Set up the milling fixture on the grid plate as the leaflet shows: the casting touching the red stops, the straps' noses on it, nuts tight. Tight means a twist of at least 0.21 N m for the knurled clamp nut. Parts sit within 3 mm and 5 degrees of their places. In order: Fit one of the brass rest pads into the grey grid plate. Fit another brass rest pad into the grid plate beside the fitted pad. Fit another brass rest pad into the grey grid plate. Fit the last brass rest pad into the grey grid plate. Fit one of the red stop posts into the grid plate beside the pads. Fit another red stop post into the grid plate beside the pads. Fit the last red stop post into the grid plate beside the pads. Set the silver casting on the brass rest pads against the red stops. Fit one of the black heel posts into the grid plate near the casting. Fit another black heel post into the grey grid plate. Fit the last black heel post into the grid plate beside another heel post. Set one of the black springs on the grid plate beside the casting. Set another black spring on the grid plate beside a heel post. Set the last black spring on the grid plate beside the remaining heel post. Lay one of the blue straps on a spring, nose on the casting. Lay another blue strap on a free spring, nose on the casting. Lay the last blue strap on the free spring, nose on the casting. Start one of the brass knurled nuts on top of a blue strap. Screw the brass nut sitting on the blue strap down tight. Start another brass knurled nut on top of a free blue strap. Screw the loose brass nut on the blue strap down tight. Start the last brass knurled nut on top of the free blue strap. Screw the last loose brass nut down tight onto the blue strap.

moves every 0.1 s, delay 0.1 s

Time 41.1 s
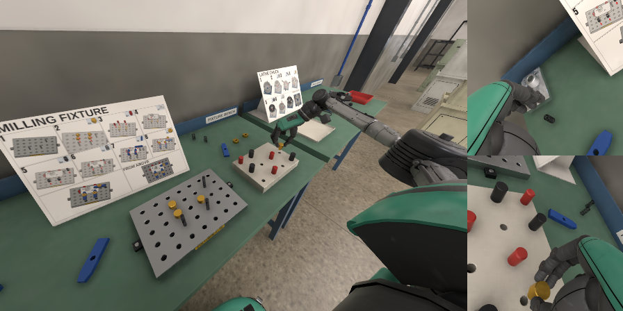C540 R554597386500600501400500505016t516532623i524563625m506564624r490540560l479541554e594549307 L367576253500600501560501420096t515512623i521394624m504394625r487393622l472396602e397546152 E474535

R469482479t501514496i499494498m500493498l500500498e513491490
R460489473t501516495i499492498m500492497l500501498e512492491
R457493471t502517494i499492497r499501499
R456496471500500500500t502519494i499490497m499490496l500501499
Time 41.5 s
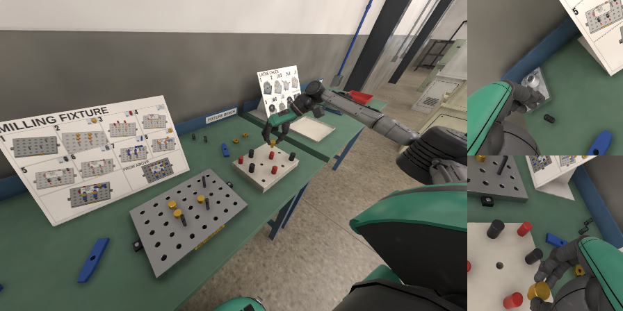C540 R538589375500600501400500505016t515532624i524563625m506564625r490541557l478542552e600545303 L367576253500600501560501420096t515512623i521394624m504394625r487393622l472396602e397546152 E474535

R456496471r499501499l500500499
R456495471
R456495471
R456495471
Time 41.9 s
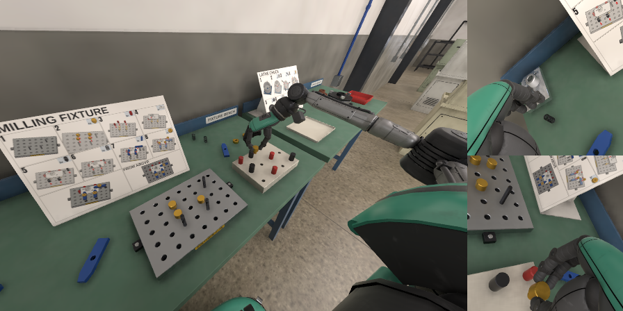C540 R519588362500600501400500505016t515532624i524562625m505563625r490542556l478542551e600545303 L367576253500600501560501420096t515512623i521394624m504394625r487393622l472396602e397546152 E474535

R456495471
R456495471e489500510
R457495472
R457494471
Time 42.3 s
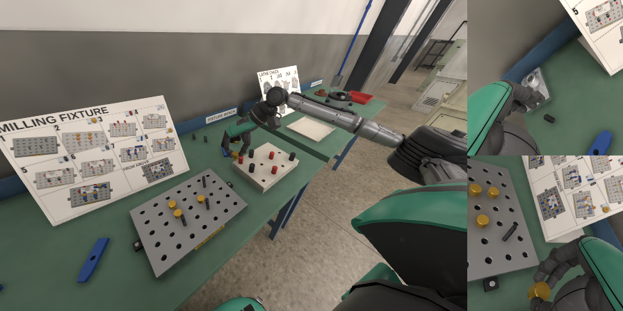C540 R502586351500600501400500505016t515532624i524562625m505563625r490542556l478542551e596546306 L367576253500600501560501420096t515512623i521394624m504394625r487393622l472396602e397546152 E474535

R456495471
R457498472
R459503473
R463512476
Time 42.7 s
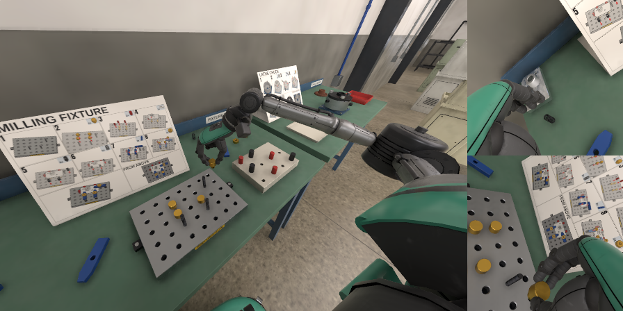C540 R483585339500600501400500505016t515532624i524562625m505563625r490542556l478542551e587548312 L367576253500600501560501420096t515512623i521394624m504394625r487393622l472396602e397546152 E474535

R469521479
R479529485
R487533491e492510501
R494532495
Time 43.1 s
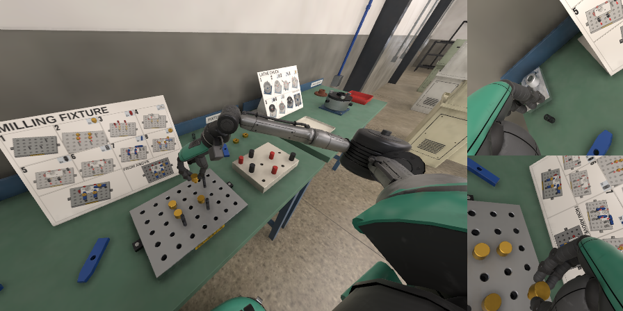C540 R471597330500600500400500505016t515532624i524562625m505563625r490542556l478542551e578554316 L367576253500600501560501420096t515512623i521394624m504394625r487393622l472396602e397546152 E474535

R497527497
R499515499
R500504500
hold
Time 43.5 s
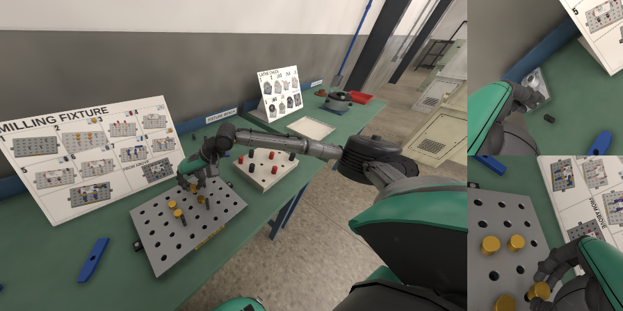C540 R470604330500600501400500505016t515532624i524562625m505563625r490542556l478542551e577557315 L367576253500600501560501420096t515512623i521394624m504394625r487393622l472396602e397546152 E474535

hold
R501501500
R502503500499500501500
R501506500
R500507500
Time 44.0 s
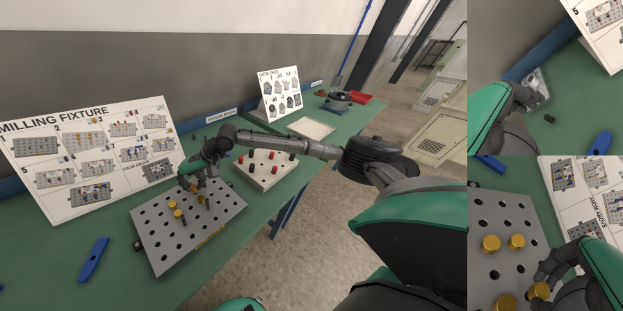C540 R471605330499600500400499505016t515532624i524562625m505563625r490542556l478542551e578557315 L367576253500600501560501420096t515512623i521394624m504394625r487393622l472396602e397546152 E474535

R500510499
R501511500
R501507500
hold
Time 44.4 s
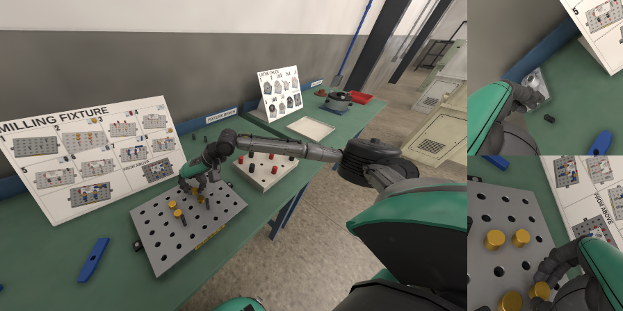C540 R471609330499600500400499505015t515532624i524562625m505563625r490542556l478542551e578559315 L367576253500600501560501420096t515512623i521394624m504394625r487393622l472396602e397546152 E474535

hold
hold
Rt501510497i499495498m501495498
Rt500501500i500500501m500499500
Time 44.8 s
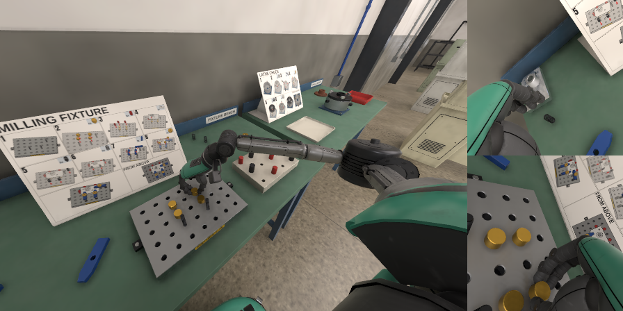C540 R470610330499600500400499505015t515532624i524562625m505563624r490542556l478542551e578559315 L367576253500600501560501420096t515512623i521394624m504394625r487393622l472396602e397546152 E474535

Rt500499500i500501500m500501500
R500501500t500499500i500502500m499502500
Rt500498500i500502500m500502500
Rt500498500i500503500m500503500
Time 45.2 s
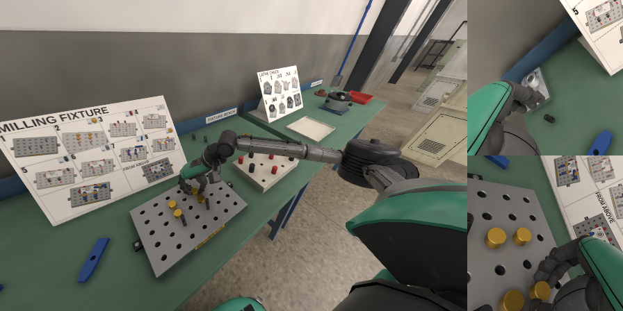C540 R471610330499600500400499505020t515530624i525564625m505565625r490542556l478542551e578559315 L367576253500600501560501420096t515512623i521394624m504394625r487393622l472396602e397546152 E474535

R500500500t500490500i500508500m500508500r500500503l501498502
Rt500491500m501507500r500499504l501498503
Ri499506500r501497505l501498506
Rr500499506
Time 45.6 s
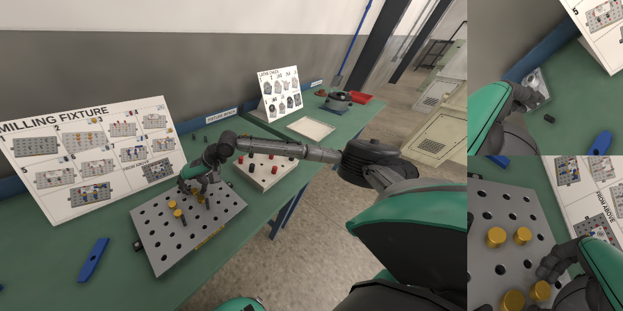C540 R471610330499600500400499505036t515521624i524572625m506573625r490541560l479540554e578559314 L367576253500600501560501420096t515512623i521394624m504394625r487393622l472396602e397546152 E474535

hold
Rr500501503l500500502
R500494500r500500502l500500502
R501484500r500500502
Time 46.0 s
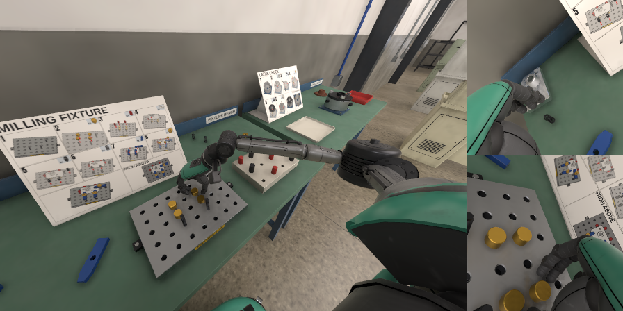C540 R471610330499600500400499505038t515520624i524573625m506573625r490540564l479539558e578559314 L367576253500600501560501420096t515512623i521394624m504394625r487393622l472396602e397546152 E474535

R504475503
R508470508500502500500l500500501
R514471514500503500500
R521475520500504500500
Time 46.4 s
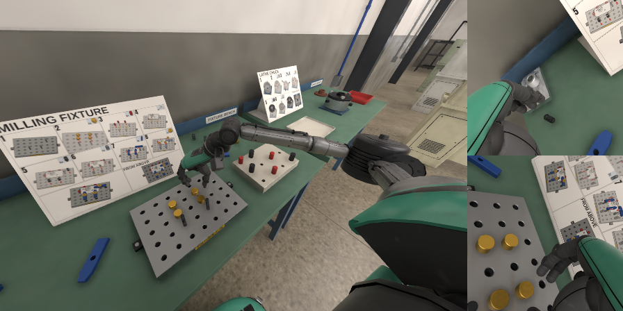C540 R473599332499600500400499507038t515520624i524573625m506573625r490540566l478539559e579556315 L367576253500600501560501420096t515512623i521394624m504394625r487393622l472396602e397546152 E474535

R527482526500505500500
R531488530500506499500
R534493532500506499500e517489492
R535497533500506500500
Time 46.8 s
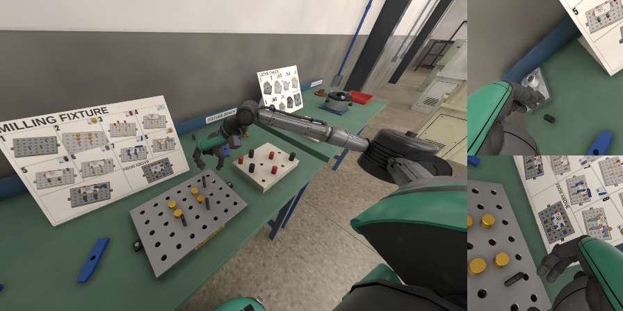C540 R487592346499600500401499516038t515520624i524573625m506573625r490540566l478539560e588550311 L367576253500600501560501420096t515512623i521394624m504394625r487393622l472396602e397546152 E474535

R536498533500507500500
R536498533499507499500
R535499534500507499500
R534503532500506499500
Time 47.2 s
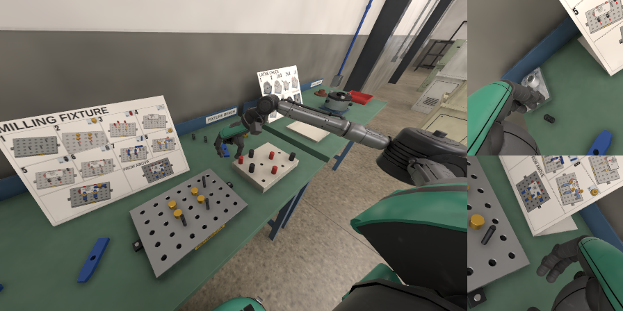C540 R500591359499600500403500525038t515520624i524573625m506573625r490540566l478539560e593548308 L367576253500600501560501420096t515512623i521394624m504394625r487393622l472396602e397546152 E474535

R527509525500505500500
R516517514
R506517506
R501509502
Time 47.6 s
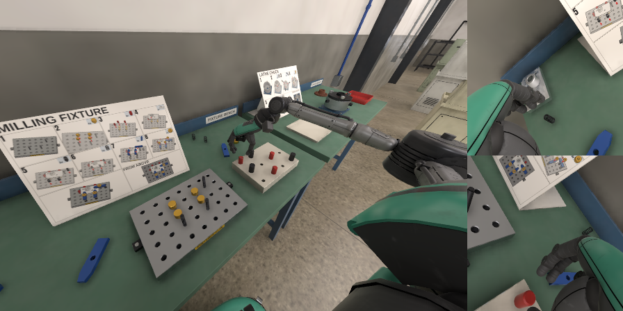C540 R510596368500600500405500530038t515520624i524573625m506573625r490540566l478539560e595548306 L367576253500600501560501420096t515512623i521394624m504394625r487393622l472396602e396546152 E474535

R500502500
hold
hold
R500502499500501500500t500505500i500496500m500496500
R500506498
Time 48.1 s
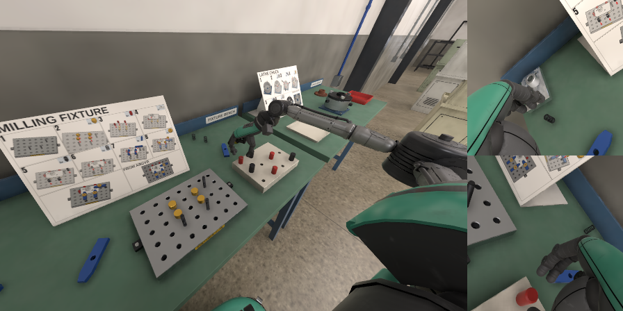C540 R510597368500600500405500530038t515520624i524573625m506573625r490540566l478539560e595549306 L367576253500600501560501420096t515512623i521394624m504394625r487393622l472396602e397546152 E474535

R500510498i500496500
R500512499501500499500t500504500i500496500m500496500
R500511499t500499500i500501500m500501500
R500508499500500500500t500505499i500498500m500498500r500500499l501500499
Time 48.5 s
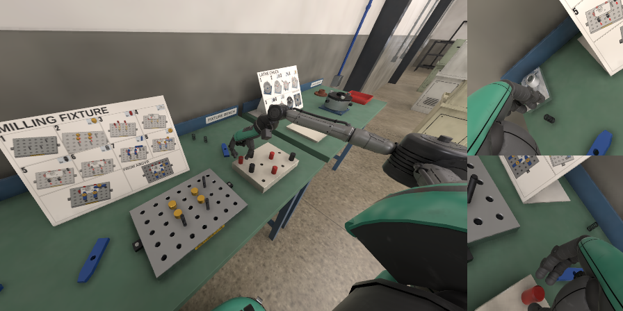C540 R510601367500600500405500531028t515525624i524568625m506569625r490540566l478539560e596550306 L367576253500600501560501420096t515512623i521394624m504394625r487393622l472396602e397546152 E474535

R500504500t500501500r500499500l501500500
Rt500504500r500500499
Rt501511498i499494499m500495499r500500498l500500498
Rt500501500i500499500m500500501r500501500l500499500
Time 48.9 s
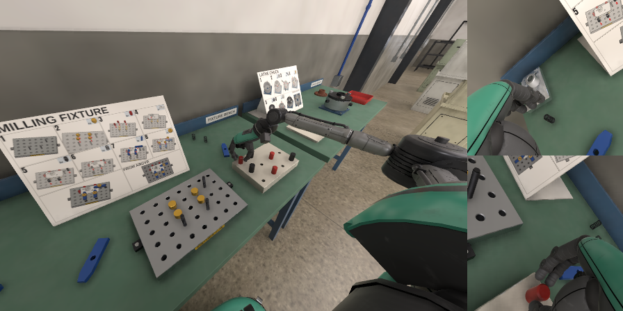C540 R510604367500600500405500531023t515528624i524566625m506567625r490540566l479539559e596550306 L367576253500600501560501420096t515512623i521394624m504394625r487393622l472396602e397546152 E474535

Rt500506498i500497499m500497499r500500499l500500499
Rt500509497i500495498m500495498r500500497l500500498
R500498500t501518494i499490497m500491496r500500497l501500497
R500488500t501515495i499492498r500500497l501501497
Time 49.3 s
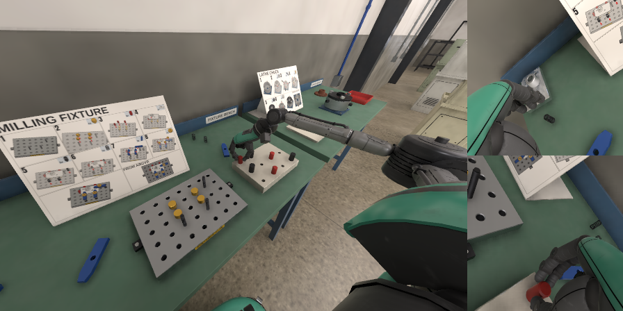C540 R510604367500600500405500531014t516534623i523562624m506564624r490540563l479539557e596550306 L367576253500600501560501420096t515512623i521394624m504394625r487393622l472396602e397546152 E474535

R497478498m499492497r500500497l501501498
R486475492t501514495i499492498l500501498e498492503
R474478484t501515495r500500497l500500498
R464488477m500492498r500501497l500500498
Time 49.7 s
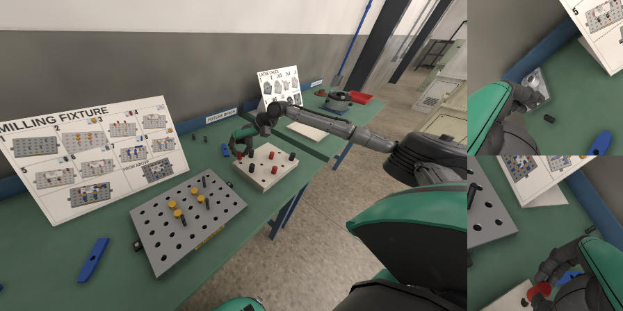C540 R506595365500600501405500531012t516535623i524561624m505563624r490540560l479540554e594548307 L367576253500600501560501420096t515512623i521394624m504394625r487393622l472396602e396546152 E474535

R458497473
R455500472t501515495i498492498m500491497r500501498l500501498
R455500472
R455501471e475505514
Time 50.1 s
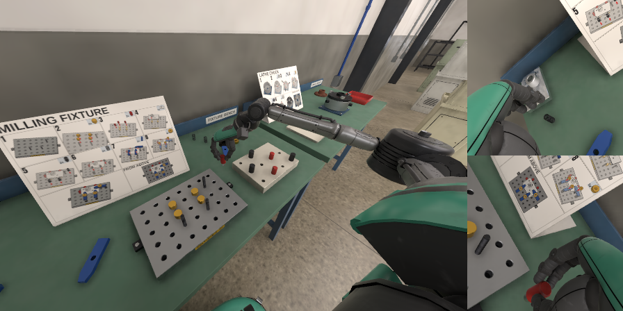C540 R491594355501600500405500531012t516535623i524561625m506563625r490541558l479540552e589550311 L367577253500600501560501420096t515512623i521394624m504394625r487393622l472396602e397546152 E474535

R455501471t501516494i499491497m500491496r499501499l500501499
R456503472
R460506474
R473515482
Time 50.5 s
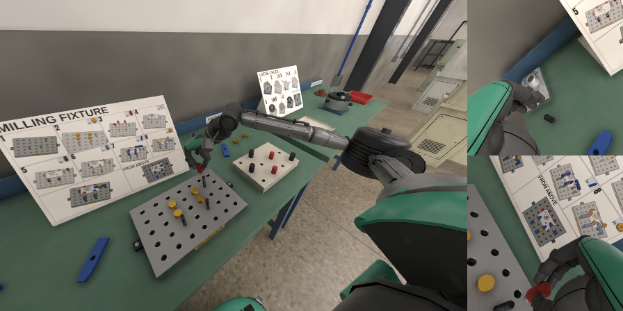C540 R471595342500600500405500531011t516535623i524560625m505562624r490542556l478542551e576553317 L367576253500600501560501420096t515512623i521394624m504394625r487393622l472396602e397546152 E474535

R487520491
R496514497
hold
R501500500
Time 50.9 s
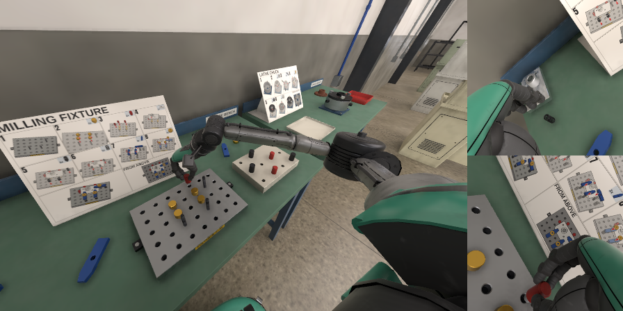C540 R463601337500600500405500531011t516535623i524560625m505562624r490542556l478542551e570557318 L367576253500600501560501420096t515512623i521394624m504394625r487393622l472396602e397546152 E474535

hold
R500500500
R501501500500500502500
R501503499499500503500
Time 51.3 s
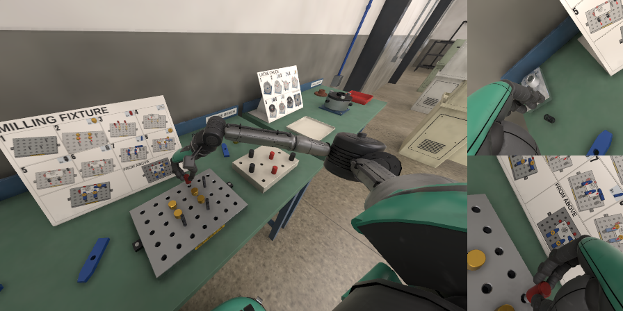C540 R464602337499600500405499531011t516535623i524560625m505562624r490542556l478542551e571557317 L367576253500600501560501420096t515512623i521394624m504394625r487393622l472396602e397546152 E474535

R501506499499500503500
R501508500500500501500
R500510500
R500511499
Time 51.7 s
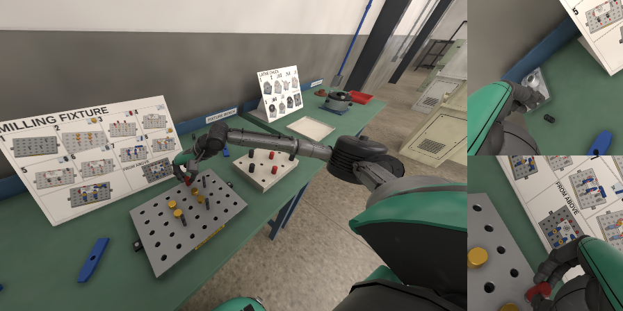C540 R464605337497600500405497531011t516535623i524560625m505562624r490542556l478542551e572559317 L367576253500600501560501420096t515512623i521394624m504394625r487393622l472396602e397546152 E474535

R500507499
hold
hold
hold
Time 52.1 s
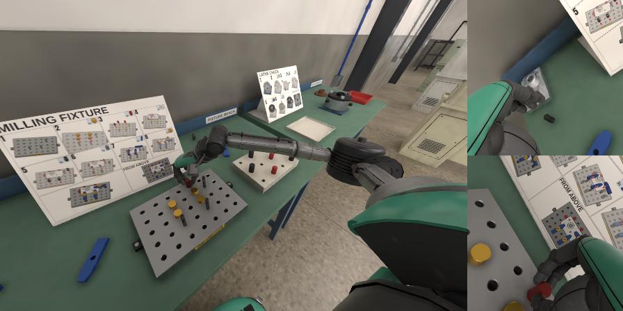C540 R464607337497600500405497531011t516535623i524560625m505562624r490542556l478542551e572559317 L367576253500600501560501420096t515512623i521394624m504394625r487393622l472396602e396546152 E474535

R500502500t501513496i498494498m500494498r500501500
Rt500504499i499498500m500498500
Rt500499500i500501500m500501500r500499500
Rt500499500i501501500r500499500
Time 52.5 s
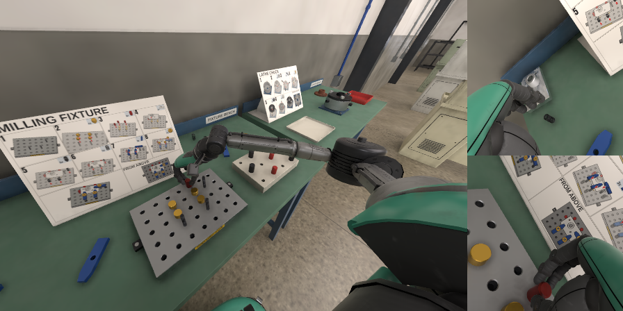C540 R464607337497600500405497531013t516534623i523560625m505562624r490543556l478542551e572559317 L367576253500600501560501420096t515512623i521394624m504394625r487393622l472396602e396546152 E474535

Rt500499500i501502500m500502500
Rt500498500i500503500m500503500
Rt500497500i500504500m500504500
R500499500t500497500m500502500
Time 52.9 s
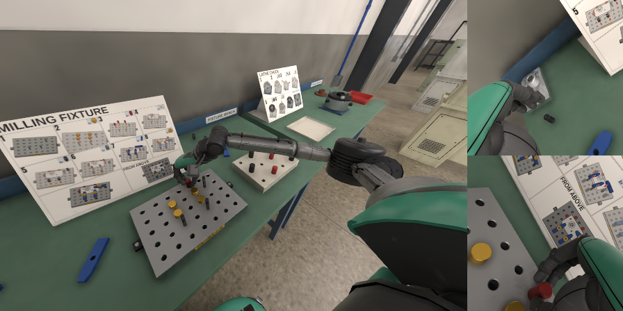C540 R464607337497600499405497531018t515531624i524563625m505565624r490542556l478542551e572560316 L367576253500600501560501420096t515512623i521394624m504394625r487393622l472396602e397546152 E474535

Rt500497500i500503500r500500502l500499501
Rt500497500i500503500m500501500r500500504l500499504
R500498500t500497501m501501501r500499503l500499503
R500489500t500497501r500499506l501499505
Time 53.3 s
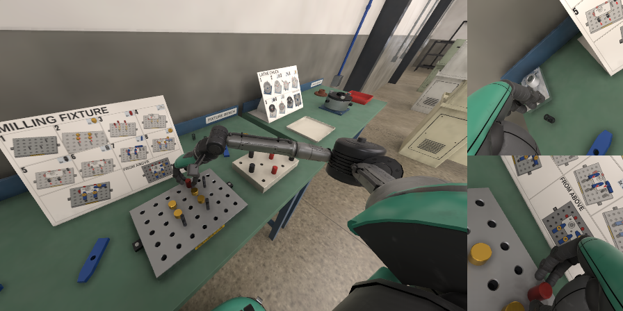C540 R464607337497600499405497531025t515527624i524567625m506567625r490541559l478541554e572560316 L367576253500600501560501420096t515512623i521394624m504394625r487393622l472396602e397546152 E474535

R501478500m501501501e501489503
R504471501i500501501r500500504l500500503e504485503
R509469502500498500500r500500502l500500502
R524476505500495500500r500500502l500500502
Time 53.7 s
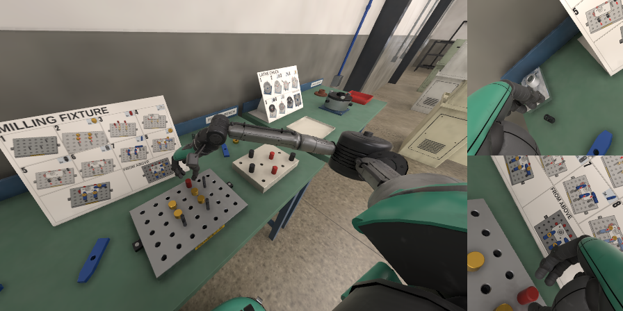C540 R466596337497600500405497530028t515525625i524569626m507568626r490540564l478540557e574554317 L367576253500600501560501420096t515512623i521394624m504394625r487393622l472396602e397546152 E474535

R539486508500493500500
R547493511500491499500
R550497511500490499500r500500501l501499501
R551499511499490499500
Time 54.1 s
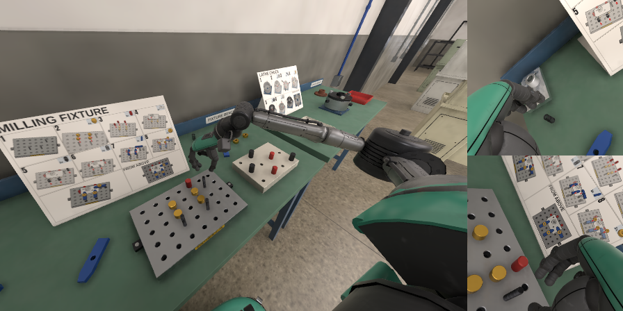C540 R484592342498600500402498518028t515525625i524569626m507568626r490540566l478540559e588550311 L367576253500600501560501420096t515512623i521394624m504394625r487393622l472396602e396546152 E474535

R551499511499490499500
R551499511500490499500
R552499511500490500500
R552499512499490500500
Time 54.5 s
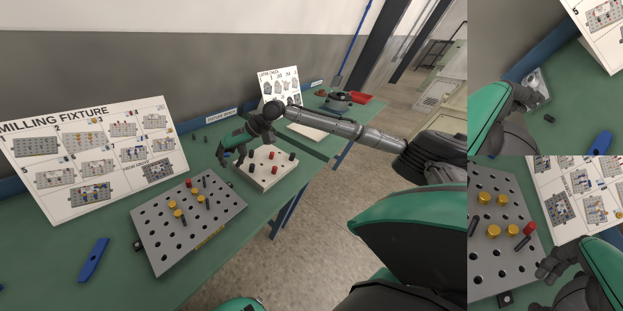C540 R503591346498600501400498505028t515525625i524569626m507568626r490540566l479539560e598547305 L367576253500600501560501420096t515512623i521394624m504394625r487393622l472396602e397546152 E474535

R552499512499490499500
R551499511500490499500
R551500511500491499500
R550502511499491499500
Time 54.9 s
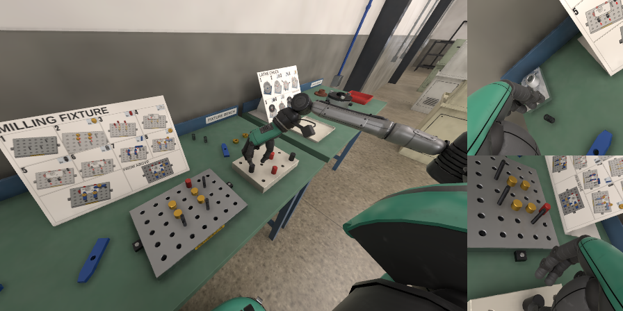C540 R528591352499600501401499489028t515525625i524569626m507568626r490540566l479539560e608541295 L367576253500600501560501420096t515512623i521394624m504394625r487393622l472396602e397546152 E474535

R546506510499491499500
R531514507500494499500
R516520503500497499500
R505515501
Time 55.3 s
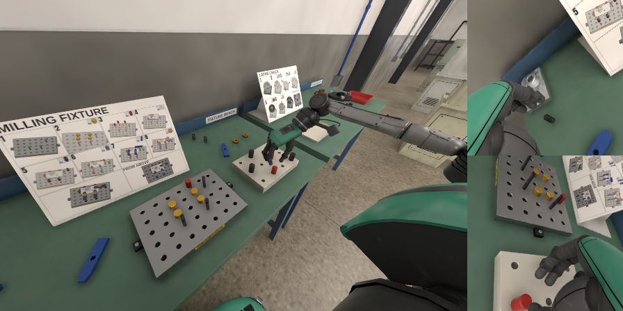C540 R542595355499600500402499480028t515525625i524569626m507568626r490540566l479539560e609540293 L367576253500600501560501420096t515512623i521394624m504394625r487393622l472396602e396546152 E474535

hold
R500501500
hold
Rt500502500i500497500m500498500
R500502500t500506499i499496499m500497499r500500499
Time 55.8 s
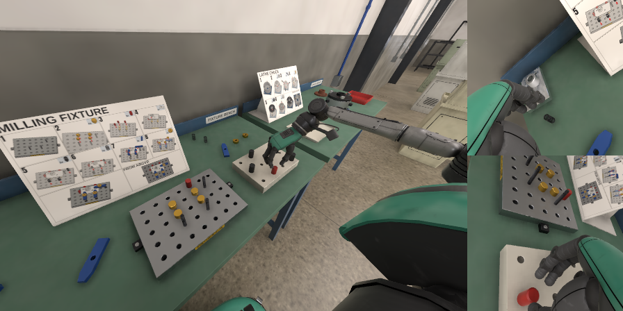C540 R543598355500600500402500479028t515526625i524568626m507568626r490540566l479539560e609541293 L367576253500600501560501420096t515512623i521394624m504394625r487393622l472396602e397546152 E474535

R500506500t500502500i500498500m500498500r500500499
R500510500r501500500
R500512500r500500501
R500511500
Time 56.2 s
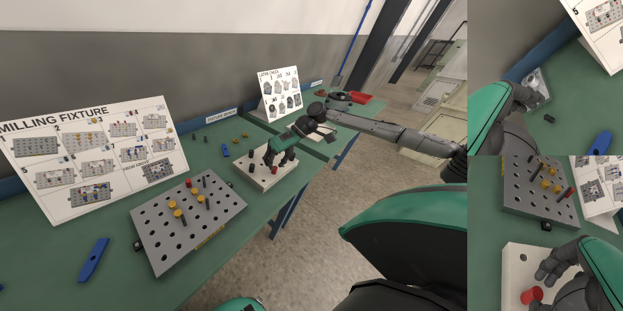C540 R543601355500600500402500479023t515528624i524566626m507566626r491540566l479539560e609542294 L367576253500600501560501420096t515512623i521394624m504394625r487393622l472396602e397546152 E474535

R500508499
R500504499
hold
hold
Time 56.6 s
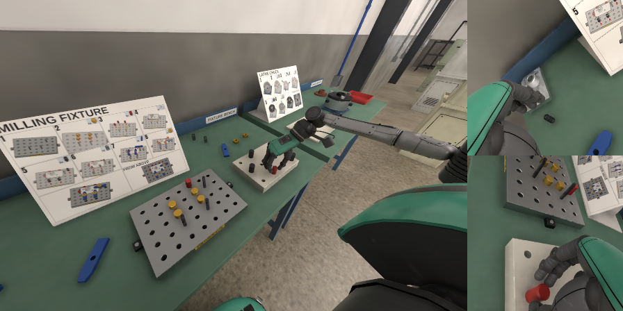C540 R543604355500600500402500479023t515528625i524566626m507566626r490540567l479539560e609542294 L367576253500600501560501420096t515512623i521394624m504394625r487393622l472396602e397546152 E474535

Rt500503500i500496500m500497500
Rt500505500i500494500m500494500
Rt500505500i500493500
Rt500505500i500493500m500494500
Rt500500499i500493500m500499500
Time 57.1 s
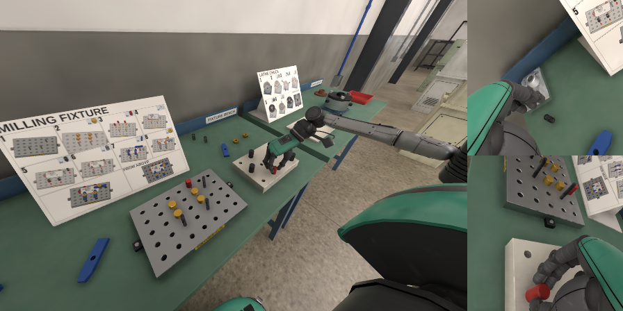C540 R543604355500600500402500479015t515531625i524560626m507561626r490540567l479539560e609542294 L367576253500600501560501420096t515512623i521394624m504394625r487393622l472396602e397546152 E474535

Rt500503499i499497499m500498499
Rt501511497i498495498m499495498r500500498l500500499
Rt502520494i498494497m499492496r500500497l500500497
R500498500t502518494l501500497
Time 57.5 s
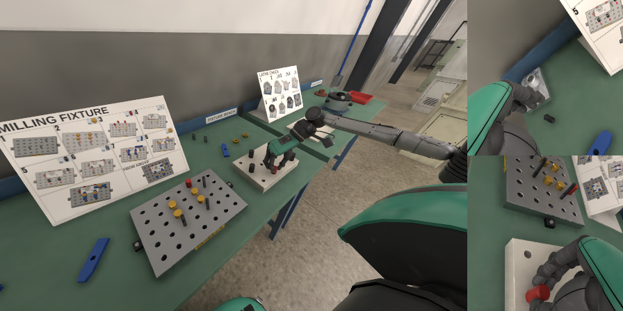C540 R543604355500600500402500479012t515532624i524558626m506560626r490540565l479539559e609542294 L367576253500600501560501420096t515512623i521394624m504394625r487393622l472396602e397546152 E474535

R500488500t502517495i499492497r500500497
R497478499m500492497r500500497l501501497
R485475493t501515496i498491497
R471479486t501516495m500491496r500500497
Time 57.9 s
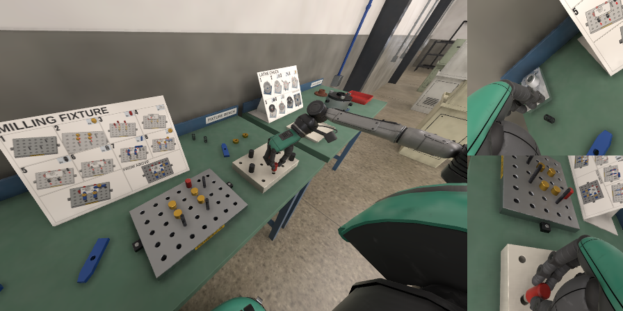C540 R541598354500600500402500479011t515533624i524558626m506560626r490540562l479539556e609541293 L367576253500600501560501420096t515512623i521394624m504394625r487393622l472396602e396546152 E474535

R459488481t501519493i498490496m500490495r500500497l500500498
R453496479t502521493i498489496m499489495l500500498
R451499478t502522492r500501497l500500498e488507514
R451500477500500500500l500501498e486505516
